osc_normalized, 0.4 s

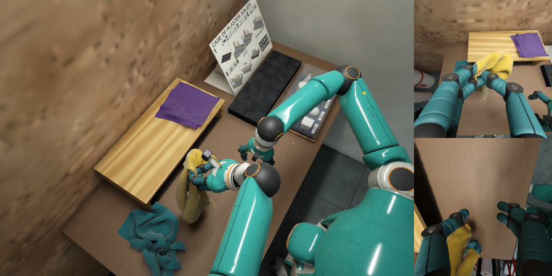R 405 -162 225, 9 2 -100, -100 -2 -9, 50, tips 0 -34 146, 12 33 147, -12 33 147. L 486 42 434, 71 0 -71, -5 -100 -5, 0, tips 0 4 145, 12 -8 148, -12 2 144. Base. Camera 278 268 1121, 31 -41 -86, -83 -55 -4

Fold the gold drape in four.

[0.000, 0.000, 0.000, 0.000, 0.000, 0.000, 0.20, 0.000, 0.000, 0.000, 0.000, 0.000, 0.000, 0.000, 0.000, 0.000, 0.000, 0.000, 0.000, 0.000, 0.000, 0.000, 1.00, 0.000, 0.000, 0.000, 0.000, 0.000, 0.000, 0.000, 0.000, 0.000, 0.000, 0.000, 0.000]
